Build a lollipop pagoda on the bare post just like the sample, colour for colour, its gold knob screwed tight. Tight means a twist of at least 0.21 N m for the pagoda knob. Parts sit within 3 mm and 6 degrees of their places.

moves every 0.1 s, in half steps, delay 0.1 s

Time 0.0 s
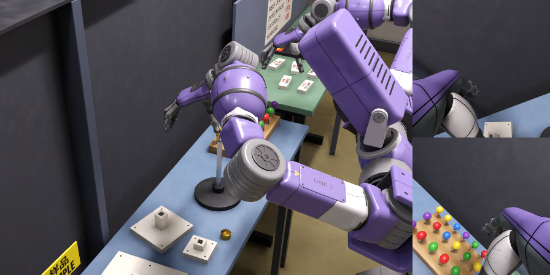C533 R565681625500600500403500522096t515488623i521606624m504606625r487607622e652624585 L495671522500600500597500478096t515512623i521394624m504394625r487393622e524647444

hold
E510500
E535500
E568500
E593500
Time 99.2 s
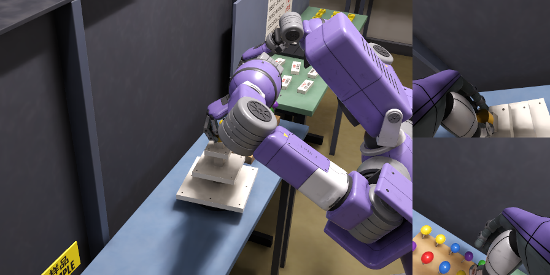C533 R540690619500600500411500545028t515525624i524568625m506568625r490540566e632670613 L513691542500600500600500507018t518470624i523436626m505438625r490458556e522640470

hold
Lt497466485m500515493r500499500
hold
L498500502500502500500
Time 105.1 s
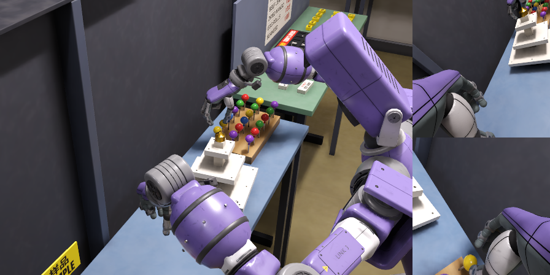C533 R514715599500600500400500494029t515525624i524569625m506569625r490540566e610680611 L478691457500600500539500408042t515482624i524425626m506425626r490459566e536671390

L500500502
R500506500
R500518500
R500528500
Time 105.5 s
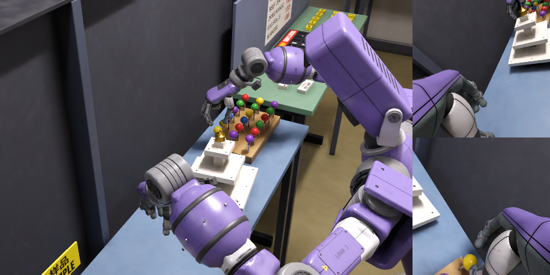C533 R514717599500600500400500494029t515525624i524569625m506569625r490540566e610680611 L478691457500600500539500408042t515482624i524425626m506425626r490459566e536671390

R500530500498500500500
R500526500e504504501
R500520500
R498510500t500504500i500496500m500496500
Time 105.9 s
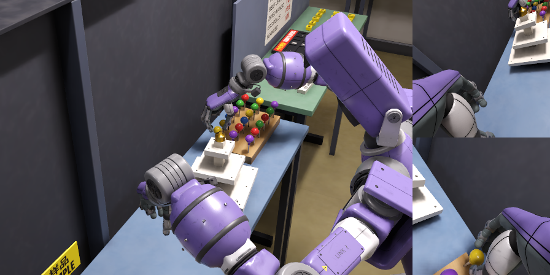C533 R513722599500600499400500494029t515525624i524569625m506569625r490540566e611682611 L478691457500600500539500408042t515482624i524425626m506425626r490459566e536671390

R500508500
Ri500496500m500496500
Rt500503500i500496500m500496500
Rt500498500i500501500m500496500
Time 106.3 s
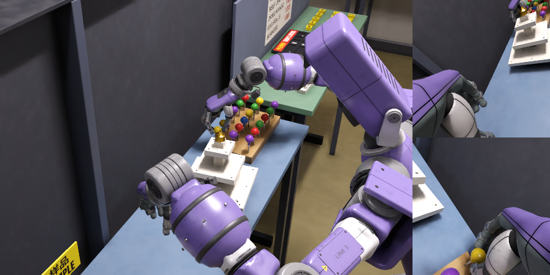C533 R513723599500600499400500494022t515528624i524565625m506564625r490540566e611682611 L478691457500600500539500408042t515482624i524425626m506425626r490459566e536671390

Rt500502500i500499500m500499500r500500499
Rt501508498i499498499m500499499r500500497
Ri499497499
Rt500507499i500497499m500497499r500500497
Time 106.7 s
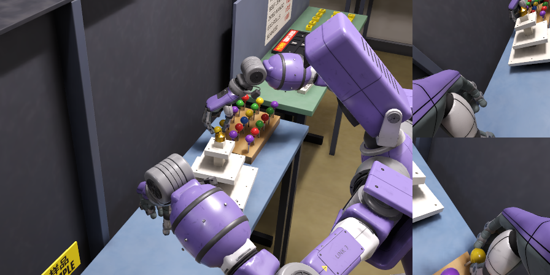C533 R514723599500600499400500494021t515529624i523565625m507564625r490540564e611682611 L478691457500600500539500408042t515482624i524425626m506425626r490459566e536671390

Rt500505499i500496499r500500497
hold
R500482500t500506499r500500497
R498454500
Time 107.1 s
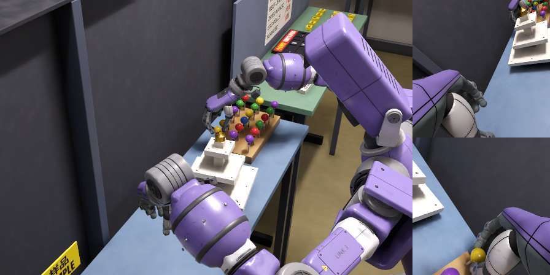C533 R514722599500600499400500494020t515529624i524564625m507564625r490540561e611682611 L478691458500600500539500408042t515482624i524425626m506425626r490459566e536671390

R484434487500502500500r500501498
R462428466t501507498r500501498
R442442443500504500500t501508498i499496500m499496499
R429460427502506500500i499496499r500501498e419472467
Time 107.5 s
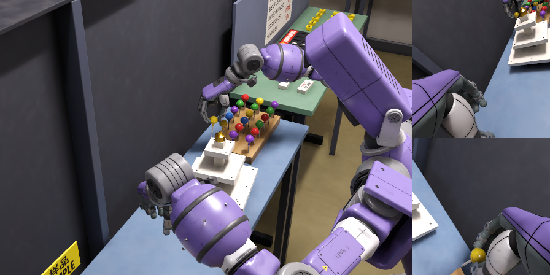C533 R507708593500600499400500496020t515529624i524564625m506564625r490541558e602677609 L478691457500600500539500408042t515482624i524425626m506425626r490459566e536671390

R423476416502506500500t501508498i499495499e414472458
R426486409500506500500
R433492406500506500500t501509498r500501499
R440498401500506502500
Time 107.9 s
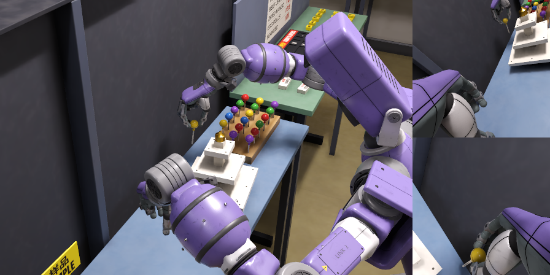C533 R492705575501600499400501501019t515529624i524564625m506563625r490542557e585672599 L478691457500600500539500408042t515482624i524425626m506425626r490459566e536671390

R452500395500506502500e434488446
R463502391500506500500e442486445
R479500386500506500500e450486448
R494500383500506502500e459484452
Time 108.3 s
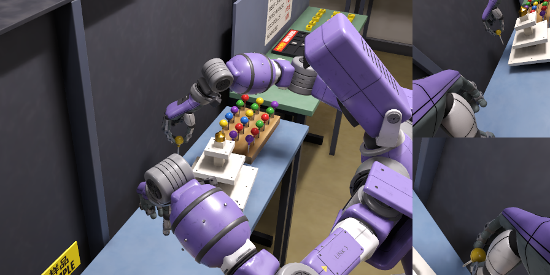C533 R483705552501600500400501505019t515530624i524564625m506563625r490543556e572670588 L478690457500600500539500408042t515482624i524425626m506425626r490459566e536671390

R517502386500506502500e467488459
R536494392500506502500
R554494400500506500500
R565496406500506500500
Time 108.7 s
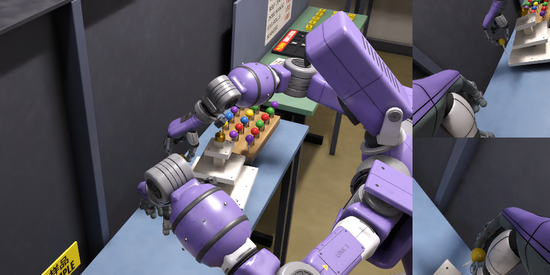C533 R490704529500600500400500510019t515530624i524564625m506563625r490543556e567667581 L478691457500600500539500408042t515482624i524425626m506425626r490459566e536671390

R563506420e489488482
R555520440500502498500
R537522465500502498500
R516510485
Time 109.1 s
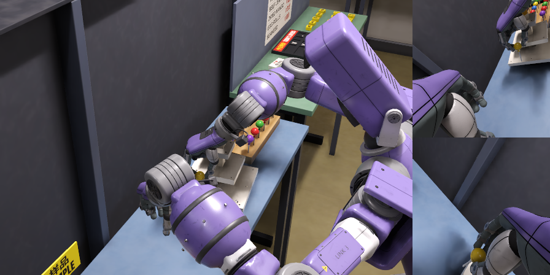C533 R501707516499600500401499512019t515530624i524564625m506563625r490543556e566667578 L478691457500600500539500408042t515482624i524425626m506425626r490459566e536671390

hold
hold
R500500502
R505494505
